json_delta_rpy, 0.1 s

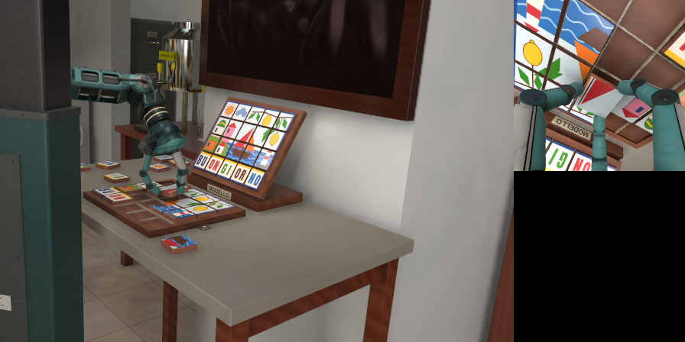R 154 -223 847, 7 -17 -98, 59 80 -10, 55, tips 0 -33 152, 32 18 152, -32 19 152. Base. Camera -957 -653 1195, 95 19 -24, 21 -97 6

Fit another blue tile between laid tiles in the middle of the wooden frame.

{"arm": {"position": {"x": -0.3, "y": 0.6, "z": -3.3}, "grip": 0.27}}
